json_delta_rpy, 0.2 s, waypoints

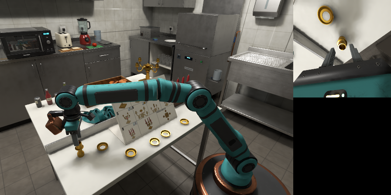R 706 664 103, 0 0 -100, -72 69 0, 46. Base. Camera 83 970 663, 52 -71 -47, -80 -60 2

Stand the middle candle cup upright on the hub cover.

{"arm": {"position": {"x": -0.4, "y": -0.5, "z": -22.9}}, "base": {"forward": 0.1, "left": 0.2, "turn_left": 0.0}}
